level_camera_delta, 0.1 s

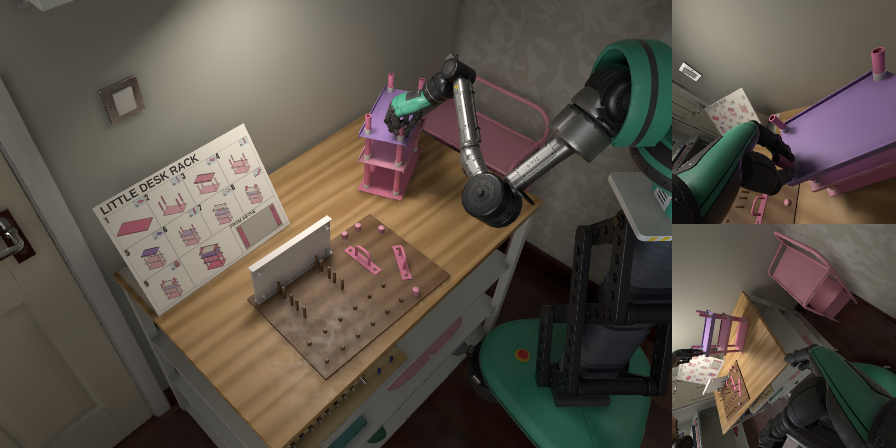R 773 898 1158, -86 13 -50, -26 72 64, 96, tips 15 -12 123, 21 106 124, 4 106 125, -13 107 122, -28 104 102. L 159 912 1160, -6 100 1, 97 6 -21, 5, tips 15 -37 124, 24 -55 125, 7 -59 126, -10 -43 56, -22 -42 51. Base. Camera 1152, -1 74 68, 100 1 0

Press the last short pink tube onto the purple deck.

R500500500t500500500 L500503500500500500495t503474488i497513494m499515493r500500500l500500500 B500500500
